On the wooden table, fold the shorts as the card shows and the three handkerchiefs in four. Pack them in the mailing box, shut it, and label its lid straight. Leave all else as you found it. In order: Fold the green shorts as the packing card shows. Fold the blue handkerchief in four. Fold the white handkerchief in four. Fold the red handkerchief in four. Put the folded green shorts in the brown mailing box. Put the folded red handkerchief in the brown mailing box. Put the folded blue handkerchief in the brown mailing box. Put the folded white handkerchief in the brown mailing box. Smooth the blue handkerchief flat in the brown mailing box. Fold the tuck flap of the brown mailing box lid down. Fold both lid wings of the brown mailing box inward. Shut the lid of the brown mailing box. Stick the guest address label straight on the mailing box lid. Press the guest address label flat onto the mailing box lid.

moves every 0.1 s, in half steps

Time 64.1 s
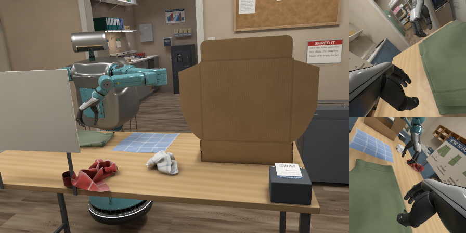C515 R329594639500600500550500414038t515520624i521574626m504573625e259560703 L382596600500600500597500523040t515481624i521426626m504426625e470548636

R583506486500476500500 L524510512500508500500
R583508486500476498500i500499500 L524510512500508500500t500499500i500501500
R585508486500476498500 L524510512500508500500
R585508486500478500500 L524510512500508500500
R585506486498478500500e559488462 L524510512500508500500
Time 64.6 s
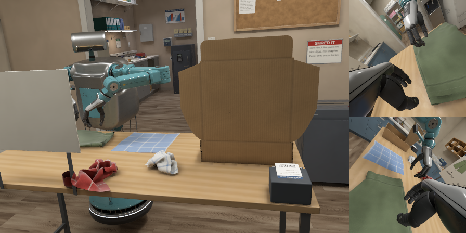C515 R349596635500600501566501425038t515520624i521573625m504573625e274561691 L388598602500600500599500516039t515480624i521427626m504426625e474546641

R583508486498476498500e555470465 L522510511500508500500
R570518495500476498500e546466472 L510518511500510500500
R559532502500476500500e539484479 L497528509500510502500
R552538508500476500500 L489532508501510504500
R552538508500476500500 L489534508501512504500
